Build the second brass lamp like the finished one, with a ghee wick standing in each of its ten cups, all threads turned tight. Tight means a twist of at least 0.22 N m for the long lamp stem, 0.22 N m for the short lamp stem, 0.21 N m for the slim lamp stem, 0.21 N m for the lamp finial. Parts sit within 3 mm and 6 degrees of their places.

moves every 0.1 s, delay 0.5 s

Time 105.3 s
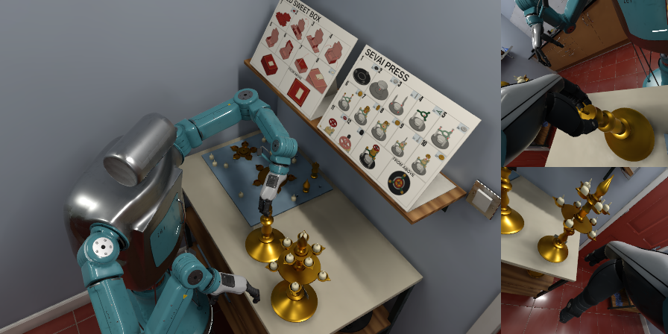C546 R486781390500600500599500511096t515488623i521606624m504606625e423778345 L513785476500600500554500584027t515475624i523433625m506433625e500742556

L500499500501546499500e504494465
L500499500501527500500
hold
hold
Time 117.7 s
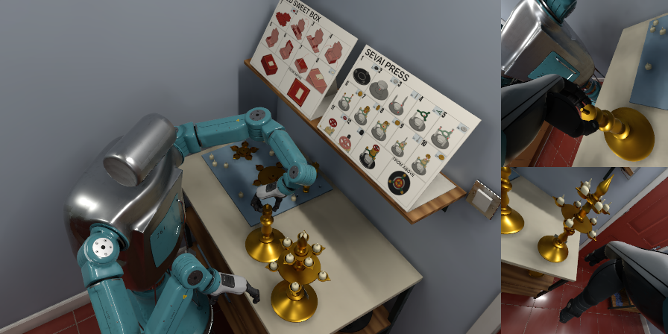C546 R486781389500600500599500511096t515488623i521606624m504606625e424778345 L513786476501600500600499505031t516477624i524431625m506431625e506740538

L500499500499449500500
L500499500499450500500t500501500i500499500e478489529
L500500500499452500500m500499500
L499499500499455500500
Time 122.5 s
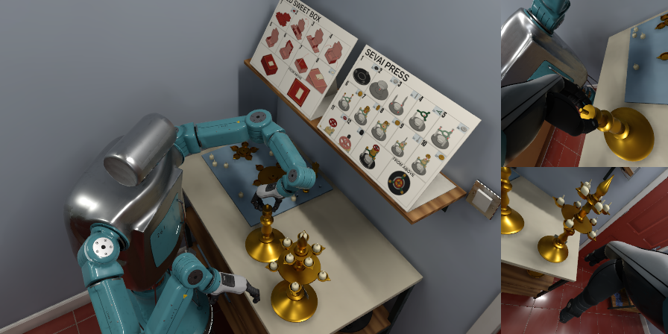C546 R486780390500600500599500511096t515488623i521606624m504606625e424778345 L513786477500600500596500471027t516475624i524433625m506432625e507740529

L500500500500459500500t501501500i499498500m500499500
L500500500500451500500t501502500i499498500m500498500e492499539
L500500500499449501500t501502500i500498500m500498500
L500499500499448501500i500498500
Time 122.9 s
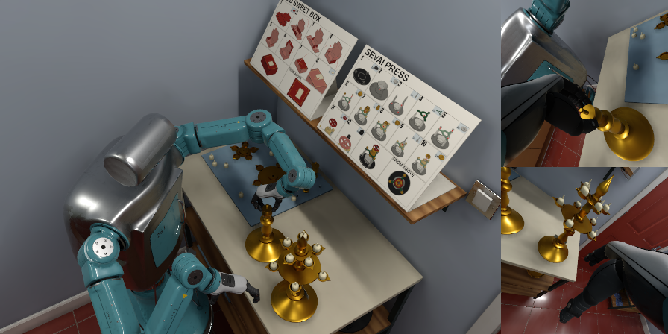C546 R486780390500600500599500511096t515488623i521606624m504606625e424778345 L513786477501600500596500474027t515475624i524433625m506432625e507740530

L500500501500448500500i500499500e482496544
L500500500500449500500
L500499500499449500500
Re501500500 L500500501499450500500t499500500i500499500e478492533
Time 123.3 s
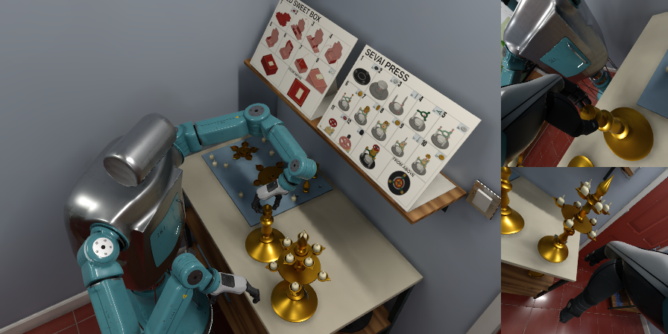C546 R486780390500600500599500511096t515488623i521606624m504606625e423778345 L513786477501600501595499532032t515477624i524431625m506430625e504739545

L500500501499451500500
L499499500499454500500
L499499499499456500500
L500500499500457500500e494484501
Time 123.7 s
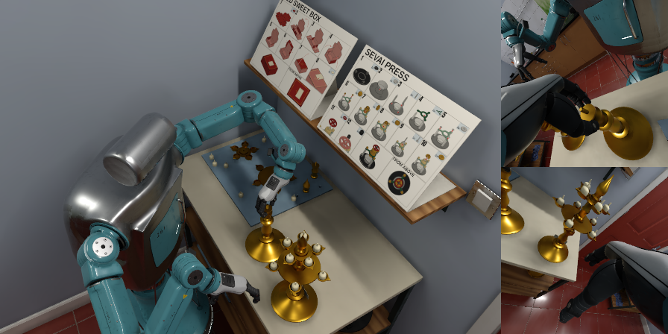C546 R486780390500600500599500511096t515488623i521606624m504606625e423778345 L513786477500600501547499588034t516478624i524429625m506429625e496738562

L500500500500457500500
L500499500500456500500e507492488
L500499500499453500500
L501500499499450500500
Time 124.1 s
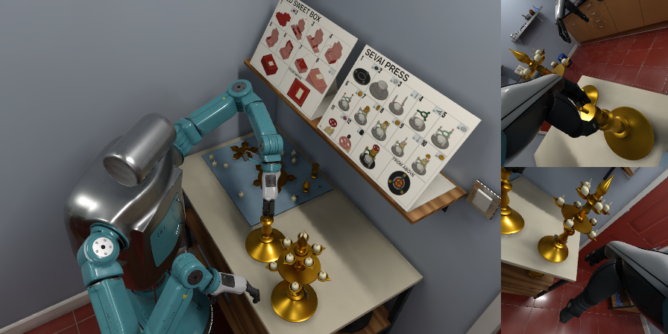C546 R486780390500600500599500511096t515488623i521606624m504606625e423778345 L513786477500600500479500598035t515478624i524428625m506429625e490733570

L501500499500449500500e516476454
L500500499501453499500
L500499500501471499500
hold
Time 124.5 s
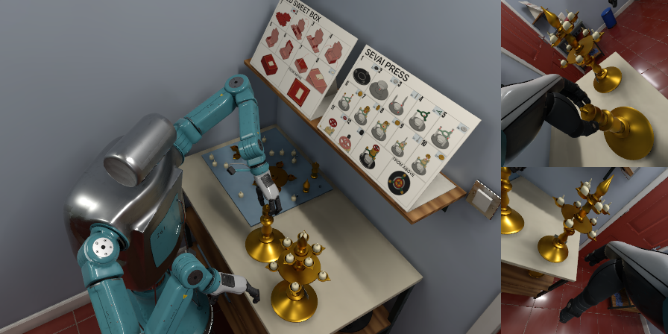C546 R486780390500600500599500511096t515488623i521606624m504606625e423777345 L513786477500600501425499566035t515478624i524428625m506429625e492728565

hold
hold
Lt500499500i500499500
Lt500495500i500504500m500505500
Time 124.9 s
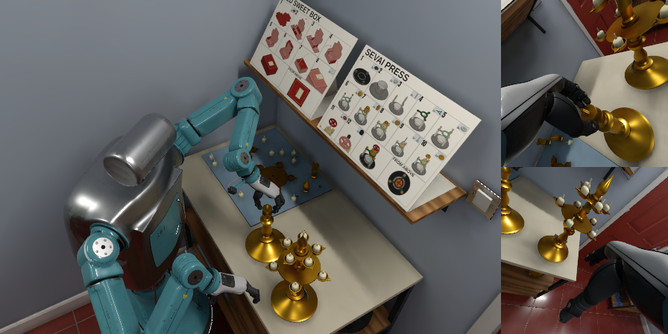C546 R486781389500600500599500511096t515488623i521606624m504606625e423778345 L513786476500600500400500504035t515478624i524428625m506429625e497721548

L500501500500502500500t500495500
L500501500500506500500t500495500m500505500
L500500500500511500500t500501500i500504501m500499500
L500500500500526501500t500495499i500501500m500502499
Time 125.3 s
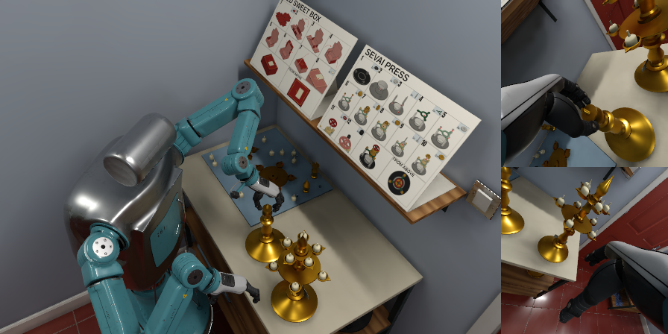C546 R486780390500600500599500511096t515488623i521606624m504606625e423778345 L513786477500600500400500501035t515478624i524428625m506429625e497720548

L500501500500541501500t500489497i499503499m500505498e487517541
L500501501500549500500t500485496i499505498m500507497
L500500501499551500500m500507498
L500500500499548500500m500508498
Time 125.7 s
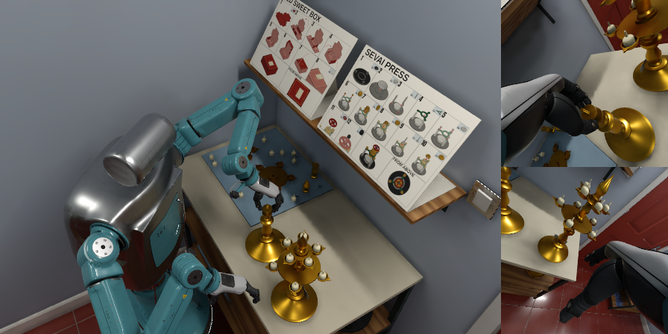C546 R486780390500600500599500511096t515488623i521606624m504606625e423778345 L513786477500600500400500507029t515476625i524431625m506432626e497722550

L501500500499546500500t499488497i499506499e493513515
L501500500499544500500
L501499500499543500500e507519499
L501500500500544500500e513524491
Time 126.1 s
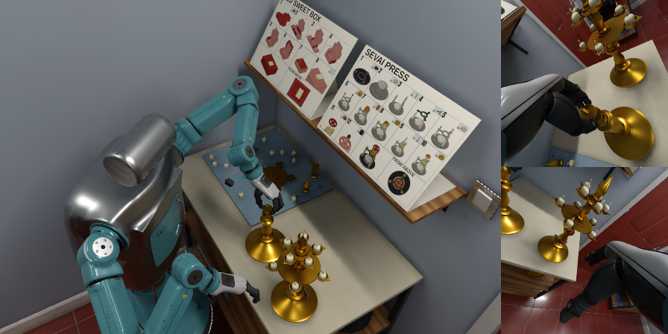C546 R486780390500600500599500511096t515488623i521606624m504606625e423778345 L513786477500600501421499561027t516474624i524432625m506432625e491730566

L500500500500547500500
L500500500500549500500
L500500500500551500500
L500500500500551500500e521504462
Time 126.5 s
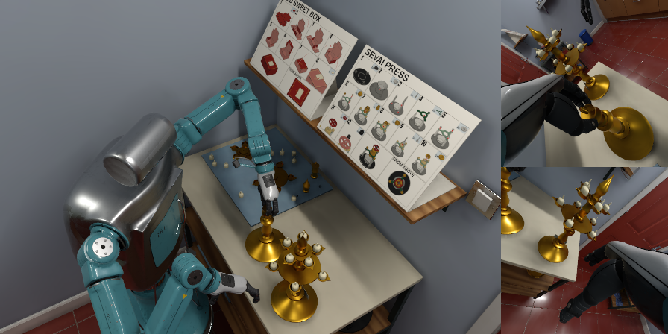C546 R486780390500600500599500511096t515488623i521606624m504606625e423778345 L513786477500600500476500597027t516474624i523432625m506432625e491736569

L500500499500551500500
L500500499500551499500
L500500500500551499500e513496457
L499500500500551499500
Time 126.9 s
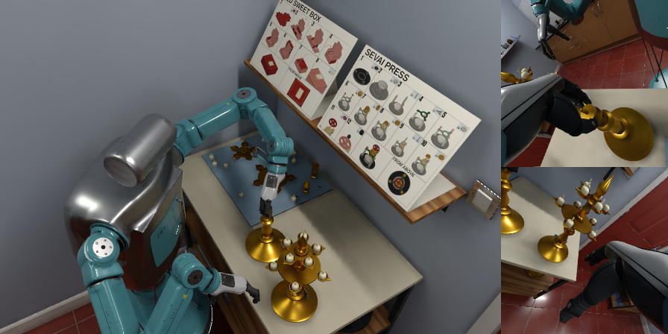C546 R486780390500600500599500511096t515488623i521606624m504606625e424778345 L513786477500600500543500590027t516474624i523432625m506432626e499743560

L499500500501550499500e507492459
L500500500501543500500e503488466
L500500500501524500500
hold
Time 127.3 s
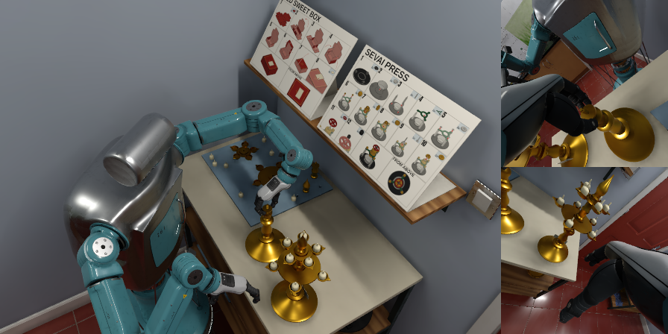C546 R486781390500600500599500511096t515488623i521606624m504606625e423778345 L513787477500600499593500537027t516474624i523432625m506432626e506743542

hold
hold
L500500500500497499500t499489498i500504499m500506498
L500500500500492499500t499495499i500502499m500502499
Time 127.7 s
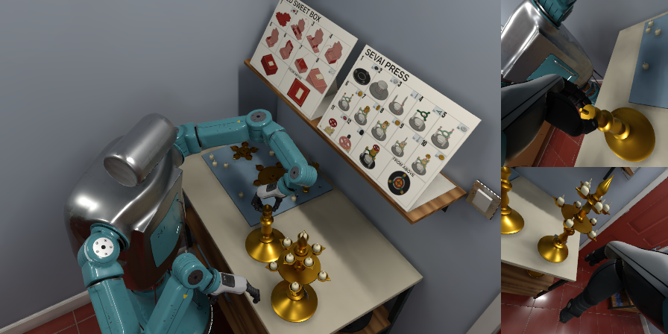C546 R486780389500600500599500511096t515488623i521606624m504606625e423778345 L513786477499600500596501473027t516475624i523433625m506433626e507740529

L500500500500475499500t500501500i500499500m500499500e498497517
L500500500500459500500t501501500m500499500
L500500500500451500500t501502500i499498500m500499500
L500500500500449500500t501502500i500498500m500498500e489500543
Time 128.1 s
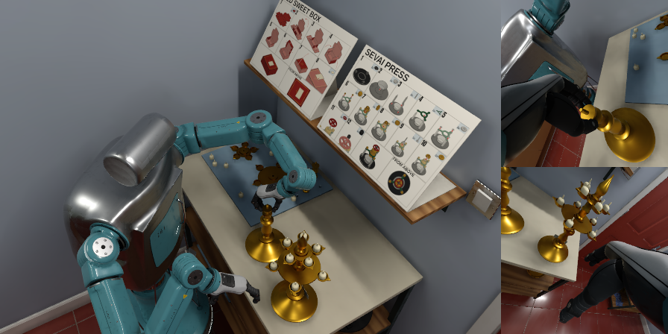C546 R486781390500600500599500511096t515488623i521606624m504606625e423778345 L513787477499600500596501471027t516475624i523433625m506433626e507740529

L500500500499449500500i500498500
L500500501499449500500m500498500e482495544
L500500501499449500500
L500500500499449500500
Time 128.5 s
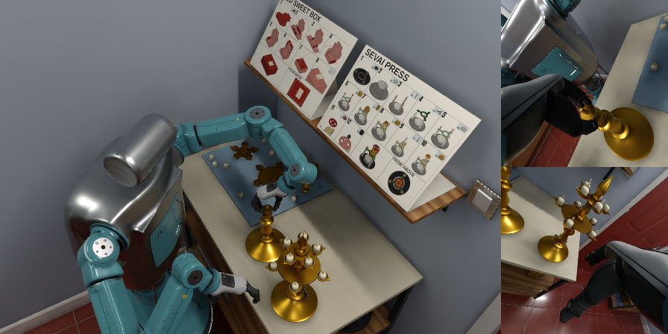C546 R486781390500600500599500511096t515488623i521606624m504606625e423778345 L513787477500600500599499513031t515477624i524431625m507431626e506740540

L500499500499450500500e478492531
L500499500499451500500
L499499500499454500500e482482517
L499501500499457500500
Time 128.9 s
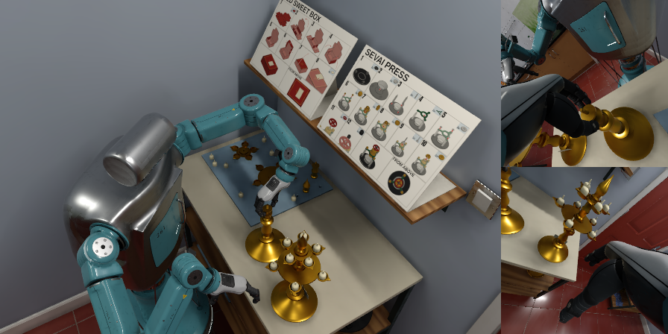C546 R486781390500600500599500511096t515488623i521606624m504606625e423778345 L513787477501600501563499577034t516478624i524429625m507429626e499738558

L500500500500459500500
L500499500500459500500e500491496
L500499500500457500500e507496490
L500500499499453500500
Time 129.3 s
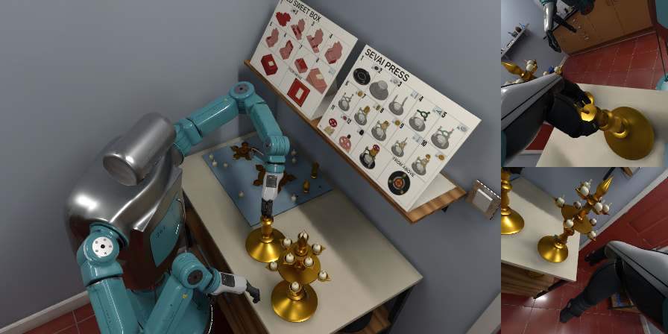C546 R486780390500600500599500511096t515488623i521606624m504606625e423778345 L513786477500600501496499600035t516478624i524429625m507428626e490733569

L501500499499450500500
L501500499500449500500e516476456
L500500499500453500500
L500499500500470499500
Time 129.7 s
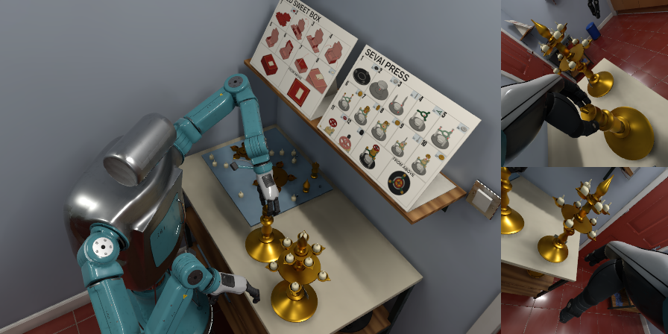C546 R486780390500600500599500511096t515488623i521606624m504606625e423778345 L513786477500600501440499580035t516478624i524429625m507428626e490729567

L500500500501488499500
hold
hold
L500500500500500501500
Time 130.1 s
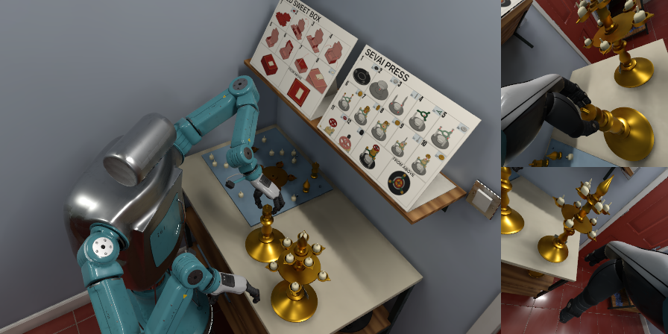C546 R486780390500600500599500511096t515488623i521606624m504606625e423778345 L513787477499600500402500520035t516478624i524429625m507428626e496721551

hold
hold
L500500500500501500500t500495500i500505500m500506500
L500500500500503500500
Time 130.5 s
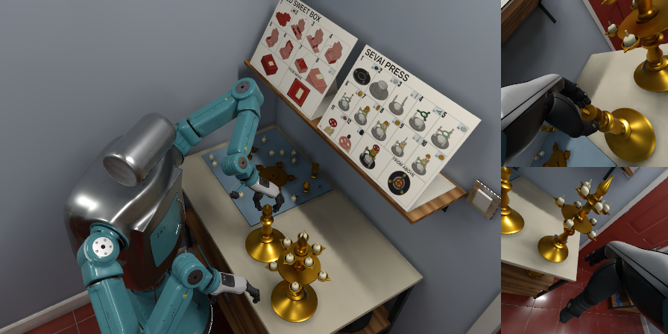C546 R486780390500600500599500511096t515488623i521606624m504606625e423778345 L513786477501600500400501502035t516478624i524429625m507428626e497720547

L500500500500506500500t499495500i500505500m500506499
L500500500500511500500t500498500i500501500m500502499
L499501500500528500500t500493498i500503499m500504498
L499501500500543500500t500488497i499506498m500506498e486517543
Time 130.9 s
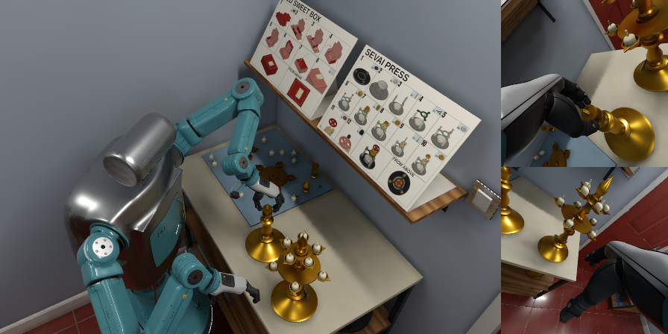C546 R486780390500600500599500511096t515488623i521606624m504606625e423778345 L513786477500600500400500502035t516478624i524429625m507428626e497720548

L500500501499538500500t500486496i499507498m500507497
L500499500499525500500
L500500500500518500500t500488497
L500499500500516500500
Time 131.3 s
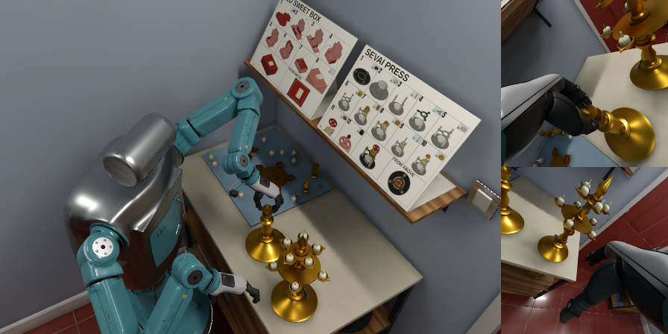C546 R486781389500600500599500511096t515488623i521606624m504606625e423778345 L513786476500600500401500516029t516476625i524432626m507432626e495723554

L500499500500515500500
L500500500500515500500
L500500500500516500500
L500500500500525500500
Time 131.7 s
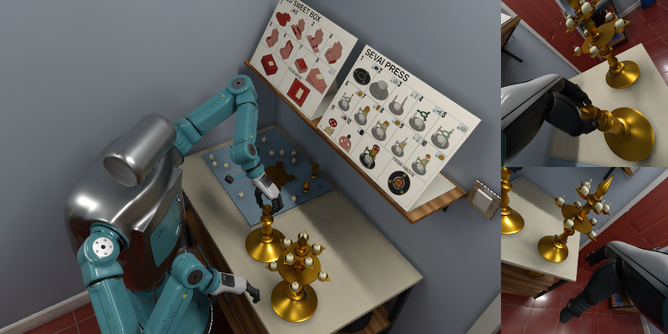C546 R486781389500600500599500511096t515488623i521606624m504606625e423778345 L513787477500600500420500560027t516475624i524432625m507433625e491728565

L500500500500535500500
L500500500500541500500
L500500501500544500500
L500500501500546500500
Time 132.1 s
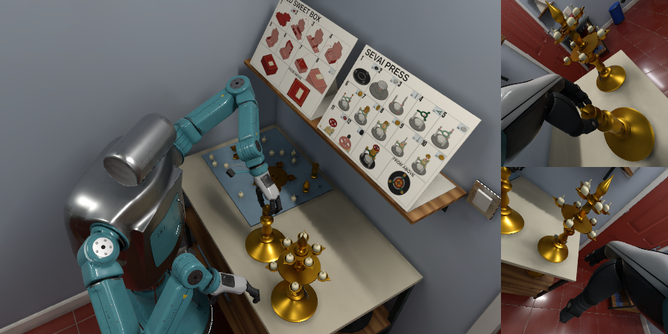C546 R486780390500600500599500511096t515488623i521606624m504606625e423778345 L513787477500600500436500577027t516475624i524432625m507433625e490731568

L500500500500550500500
L500500500500554500500e522509469
L500500500499557500500
L500500500499558500500e522502455
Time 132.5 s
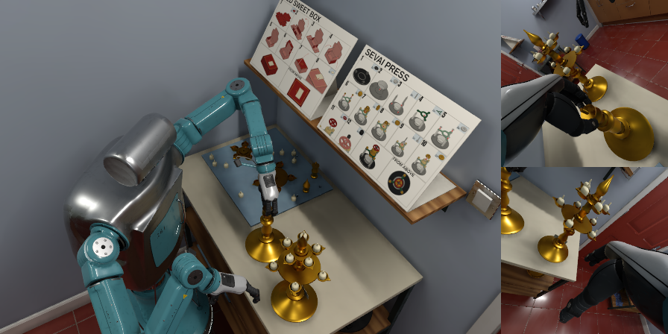C546 R486780390500600500599500511096t515488623i521606624m504606625e423778345 L513787477500600501482499598027t516475624i524432625m507433625e491736569

L500500500500557500500t499488497m500507498
L499500500501557499500
L500500500500557499500e511499453
L500500500500556499500
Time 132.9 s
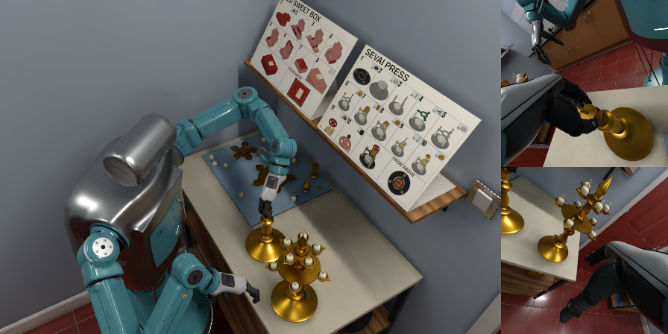C546 R486781390500600500599500511096t515488623i521606624m504606625e424778345 L513787477500600500553500585027t516474624i524432625m507433625e500740557

L500500500501540499500e503493469
L500500500501518500500
hold
hold
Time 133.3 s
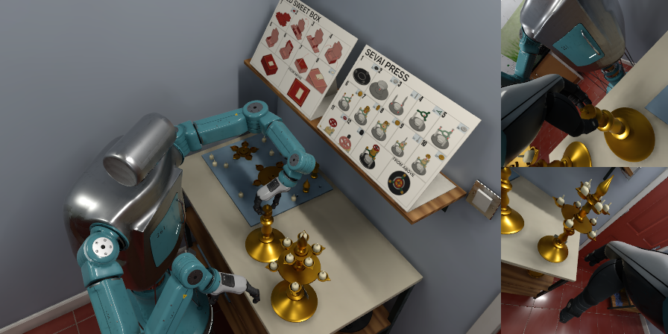C546 R486781390500600500599500511096t515488623i521606624m504606625e423778345 L513787477500600500599500516027t516475624i524433625m507433625e506741536

hold
L500500501500497499500t499492498i499504499m500504499
L500500501500491499500t500498500i500501500m500501500
L500500500500475500500t500501500i500499500m500499500
